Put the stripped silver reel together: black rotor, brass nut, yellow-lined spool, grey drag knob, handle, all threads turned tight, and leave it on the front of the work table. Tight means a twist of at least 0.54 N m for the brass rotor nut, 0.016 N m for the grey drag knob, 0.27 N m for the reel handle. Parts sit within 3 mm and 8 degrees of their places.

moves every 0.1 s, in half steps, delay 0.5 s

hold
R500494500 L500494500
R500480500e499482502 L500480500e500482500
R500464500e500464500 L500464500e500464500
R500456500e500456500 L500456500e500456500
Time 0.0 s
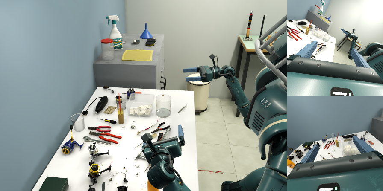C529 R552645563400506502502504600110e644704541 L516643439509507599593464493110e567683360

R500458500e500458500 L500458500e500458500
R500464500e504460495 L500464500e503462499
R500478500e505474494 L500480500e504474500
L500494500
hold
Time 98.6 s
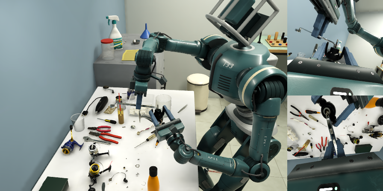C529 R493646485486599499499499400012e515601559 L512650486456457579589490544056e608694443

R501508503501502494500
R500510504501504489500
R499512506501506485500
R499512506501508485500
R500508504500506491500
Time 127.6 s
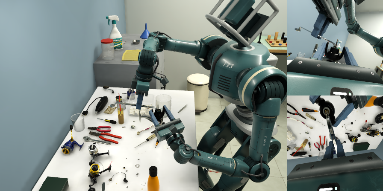C529 R493645485481598496500496400012e515600561 L512650486456457579589490544056e608694443

R497500505
R497502505499504502500
R498504504501504498500
R499506502501504494500
R498510504501504489500
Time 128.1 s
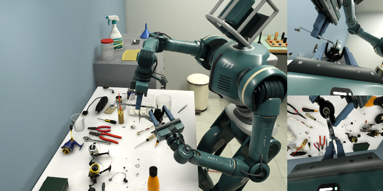C529 R493646484482598496501496400012e515600560 L512650485456457579589490544056e608694443

R497512505500508487500
R498512508500510487500
R500506504500506491500
R499502502
hold
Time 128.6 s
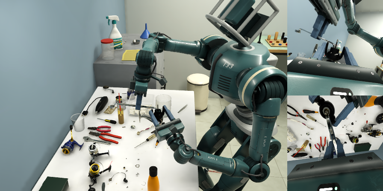C529 R493647485486599496498496400012e515602561 L512650486456457579589490544056e608694443

hold
R508498535500548500500
R516498568502594501500
R534498574503608499500
R547498564503608499500e497480556
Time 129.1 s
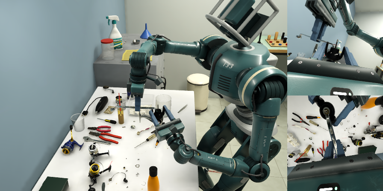C529 R493649486494600497492496400012e514604560 L512650486456457579589490544056e608694443

R562498552503610499500e503474546
R572498539504610497500
R578498522504610497500
R579498507503608499500
R579498489503608499500
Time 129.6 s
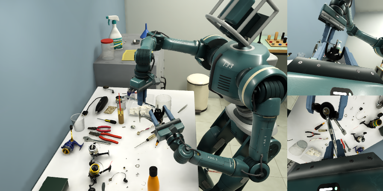C529 R499649501494600502425497434012e513601574 L512650486457457579589490544056e608694443

R569496476502602496500
R543492480502564496500
R510488494504516497500
R468488511505456498500e499500502
R437492521505408498500e495512511
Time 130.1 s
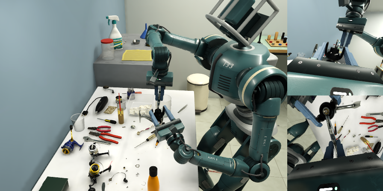C529 R520649505500600507405498531012e514594576 L512650486457457579589490544056e608694443

R420494515505388498500e494518504
R419496499506388501500e495516491
R424496479507386503500e499512475
R428494461506384505500e501510465
R437494446504386506500e503508461
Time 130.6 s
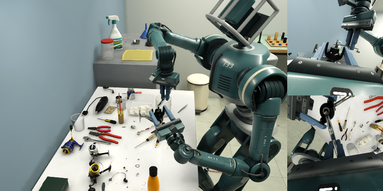C529 R519646505501599511403498523012e515594574 L513650486456457579589490544056e608694443

R451496435501386507500
R470498428499386506500
R484498426498392504500
R496502452497434501500
R502506481
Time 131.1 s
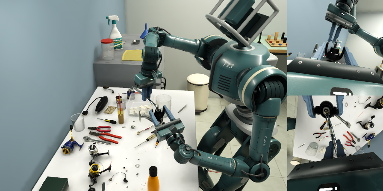C529 R498645499486598510434498425012e514597568 L512650486456457579589490544056e608694443

hold
hold
hold
hold
R496500503
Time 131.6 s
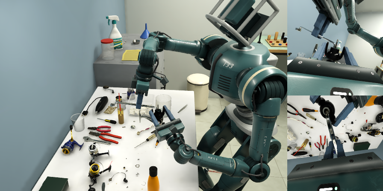C529 R493645485481598496500496400012e515600561 L512650486456457579589490544056e608694443

R491500505
R491500500
R494500495
R496500498
R497500505501502503500
R497502505500504500500
R498504504501504498500
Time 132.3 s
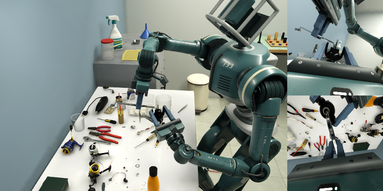C529 R493646485482598495500495400012e515601561 L512650486456457579589490544056e608694443

R498508504501504494500
R500510504500504491500
R499512506500506487500
R498512508501508485500
R497508505500506491500
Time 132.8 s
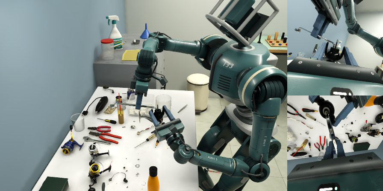C529 R493646485483598496499496400012e515601561 L512650486456457579589490544056e608694443

hold
R500500500
hold
hold
R500494500
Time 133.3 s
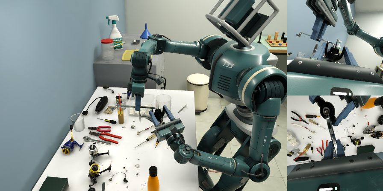C529 R492649487495600497493496400012e514604561 L512650486456457579589490544056e608694443

R501490498
R500492496499494497500
R499498493499490493500
hold
hold
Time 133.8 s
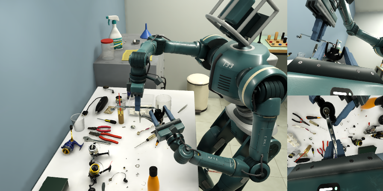C529 R492648487495600496492496400012e514604561 L512650486456457579589490544056e608694443

hold
hold
R500500500
hold
hold
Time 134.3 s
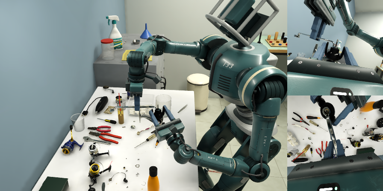C529 R492648486498600496496496400012e514604559 L512650486456457579589490544056e608694443

R501494498500498509500
R502488496499496520500
R504486495498496523500
R506488496499496521500
R504496500
R503504499
R500504500500500500500
hold
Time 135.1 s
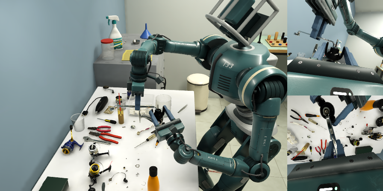C529 R493646485488599495499495400012e515602561 L512650486456457579589490544056e608694443

hold
R500500500501500503500
hold
hold
R500500500499500502500
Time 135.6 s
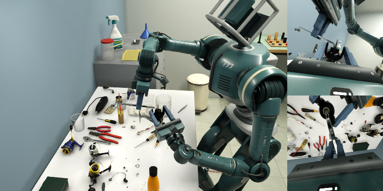C529 R493646485481598495500495400012e515601562 L512650486456457579589490544056e608694443

hold
hold
R495500502
R491502505500500500500
R492502498
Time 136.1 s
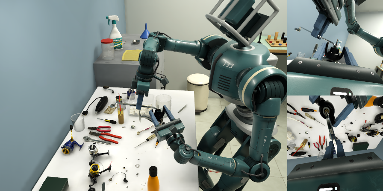C529 R493646485480598495501495400012e515600562 L512650486456457579589490544056e608694443

R494500495
R496500498
R497500505499502502500
R497502505500504500500
R498504504501504498500
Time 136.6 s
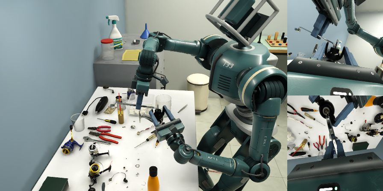C529 R493646485481598494500494400012e515601562 L512650486456457579589490544056e608694443

R499506502501504494500
R498508504501504489500
R497512505500506487500
R499512506498510486500
R499508506500506491500
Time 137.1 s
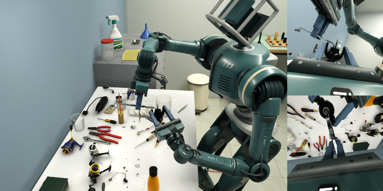C529 R493646485482598495499495400012e515601561 L512650486456457579589490544056e608694443

R499502502
hold
hold
R508498535502548501500
R516498568502596501500
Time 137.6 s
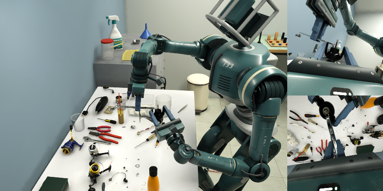C529 R492649486493600495493495400012e514604561 L512650486456457579589490544056e608694443

R534498574502608501500
R547500564503608499500e498480550
R562498552504610497500e503476541
R570498540504610497500e505478527
R577498524504610497500e506478510
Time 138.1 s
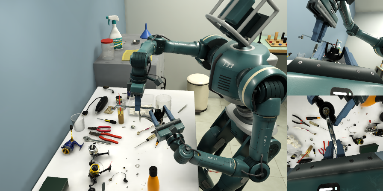C529 R494649491492600498467496406012e513603568 L512650485457457579589490544056e608694443

R579496507503608499500
R579496487503610499500
R569496476504602497500
R543492479501566498500
R507490495498514499500
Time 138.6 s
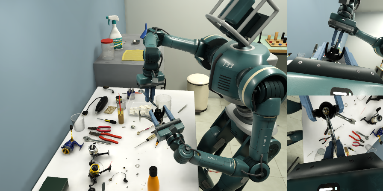C529 R509649506496600506402497479012e513597578 L512650486457457579589490544056e608694443

R469492514496456500500
R438500523492412503500
R423504517492394503500e489526532
R422502500496392500500e492522512
R425500482497394501500
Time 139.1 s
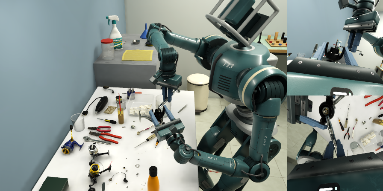C529 R526648503502600508417497555012e515593573 L512650486457457579589490544056e608694443

R429500468497392501500
R436502454499390502500
R447500439496390503500
R462500426496388503500
R477500423497390501500
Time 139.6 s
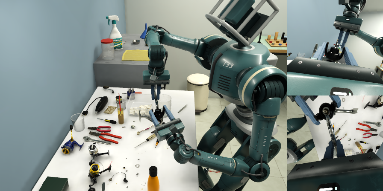C529 R508648505497600502403498474012e513599578 L512650486456457579589490544056e608694443

R492498447499426502500
R499498479499470502500
hold
hold
hold
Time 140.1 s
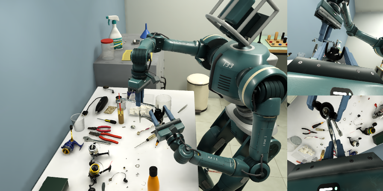C529 R493648490497600497474496404012e514605562 L512650486456457579589490544056e608694443

hold
hold
hold
hold
R502494496497498510500
R503488495497496521500
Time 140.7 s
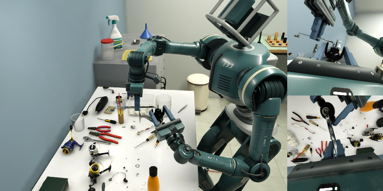C529 R492648486497600495497495400012e514605560 L512650486456457579589490544056e608694443

R504484495498496523500
R506486496499496521500
R505496498
R503502499500498504500
hold
R502502501
hold
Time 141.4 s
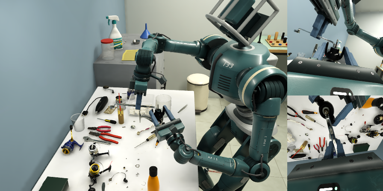C529 R493645485481598493500493400012e514601562 L512650486456457579589490544056e608694443

hold
hold
R499500502502502501500
hold
R498500499500500500500
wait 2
R496500503
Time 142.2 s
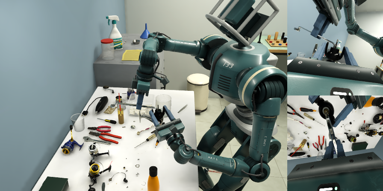C529 R494646485480598493501493400012e514601562 L513650486457457579589490544056e608693443

R492500503499498502500
R494500499
R494500495501500503500
R496500498
R498500504501504503500
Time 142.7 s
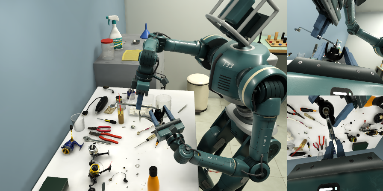C529 R493646485480598494501494400012e514601562 L512650486456457579589490544056e608694443

R497502505499504502500
R499504502499502497500
R499506502501504494500
R498510504500506491500
R499512506498508486500
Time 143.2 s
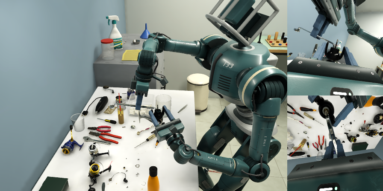C529 R493646484480598494500494400012e514601562 L512650486456457579589490544056e608694443

R499512506499508484500
R498506504500506491500
hold
hold
hold
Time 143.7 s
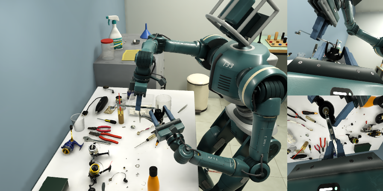C529 R493648486489599494495494400012e514604562 L512650486456457579589490544056e608694443

R508500535500548500500
R516500568502596501500
R534498574503610499500e496478556
R547498564503608499500e500476547
R562498552503610499500e502478537
R570498540504610497500
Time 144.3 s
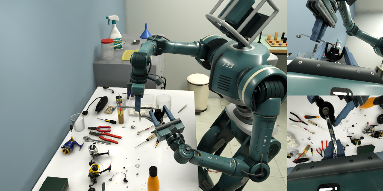C529 R493649487492600495488494401012e513604565 L512650486456457579589490544056e608693443

R577498524504610497500
R581496508503610499500
R579496487503610499500
R569496476504602497500
R543492479501564498500e509480476
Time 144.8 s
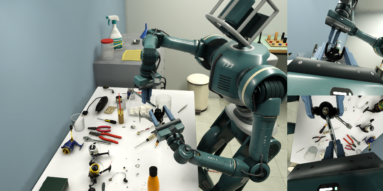C529 R505649504492600505409495460012e513599577 L512650486457457579589490544056e608694443

R510488494498516499500e505486498
R469494514493456501500e495506524
R438500523492410503500e488524543
R423504517493396501500e489530532
R420502500497392501500e491528514
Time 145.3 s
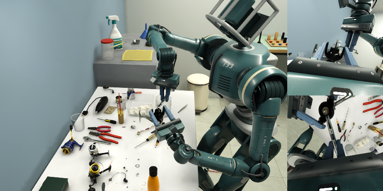C529 R525648503502599511415496553012e515593572 L512650486457457579589490544056e608694443

R423500481499392502500e493524492
R429502468497392501500e495520478
R438502453497392501500
R444500440497388501500
R461498428497388501500
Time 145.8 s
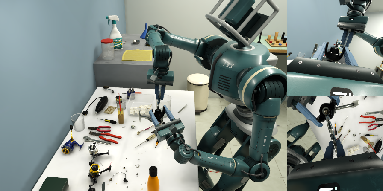C529 R512648506496600504400497495012e513599579 L512650486456457579589490544056e608694443

R479500423496392503500
R493500446496426503500
R499498479499472502500
R502498496
hold
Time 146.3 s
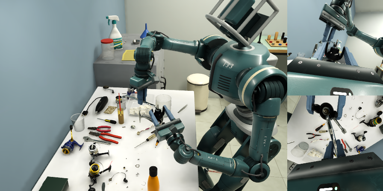C529 R494648494495600497454495411012e513604567 L512650486456457579589490544056e608694443

hold
hold
hold
hold
hold
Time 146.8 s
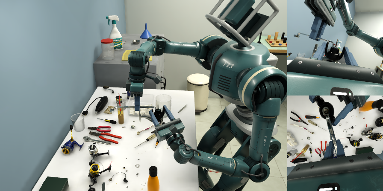C529 R492648485496600494496494400012e514605560 L512650486456457579589490544056e608694443

R501494498500496509500
R502488496498494519500
R504484497498496523500
R505486498500498522500
R505496498501498512500
R503504499
R502504501500500500500
hold
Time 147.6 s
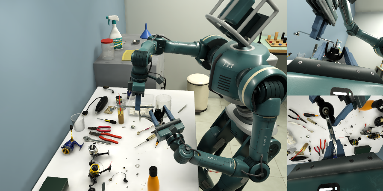C529 R493646485487599493500493400012e514602562 L512650486456457579589490544056e608694443

hold
R500500500
hold
R500500500499500502500
hold
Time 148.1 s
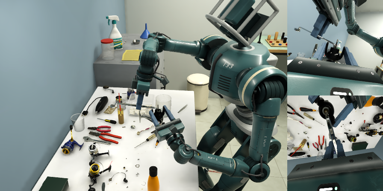C529 R493646485479598493501493400012e514601562 L512650486457457579589490544056e608694443

hold
R495500502
R491500505
R492500498
R494500495501500503500
R496500498
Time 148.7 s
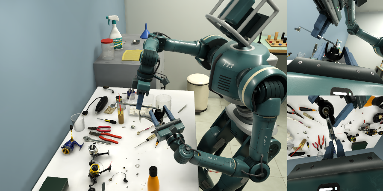C529 R493646485478597493501493400012e514601563 L512650486456457579589490544056e608694443

R497500505
R497502505499504502500
R496504503501504498500
R497506501501504494500
R498510504501504489500
